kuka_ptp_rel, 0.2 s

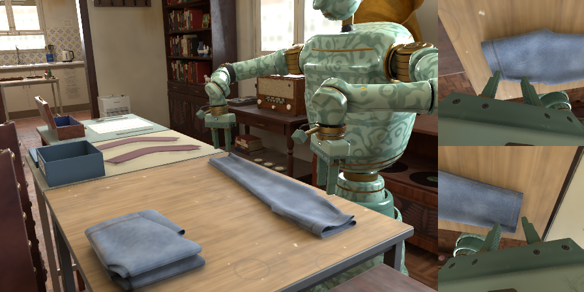R joints 84 59 -83 115 111 -100 66, 455 -263 61, -2 6 -100, 35 -94 -6, 44. L joints 88 57 -80 100 119 -106 54, 516 304 97, -1 -6 -100, -38 -92 6, 44. Torso joints 236. Base. Camera 1180 913 443, -50 -82 -27, -85 53 -4

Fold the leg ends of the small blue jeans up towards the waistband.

R: PTP_REL {A1 -0.15, A2 -0.05, A3 -0.36, A4 -0.73, A5 -0.47, A6 1.16, A7 5.32}
L: PTP_REL {A1 0.70, A2 -0.20, A3 -0.66, A4 -1.00, A5 0.41, A6 0.51, A7 5.86}
